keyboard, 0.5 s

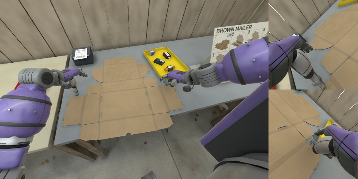R 191 451 380, -4 100 8, -48 -9 87, 0, tips 33 78 94, 29 110 122, 5 40 64, -10 37 59. L -282 427 383, 2 99 16, -13 17 -98, 96, tips 15 12 123, 21 -106 124, 4 -106 125, -13 -107 122. Base. Head -30 51. Camera 1262, 0 78 63, 100 0 0

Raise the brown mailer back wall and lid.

R> d1 L> d7 f4 w27 i1 e3
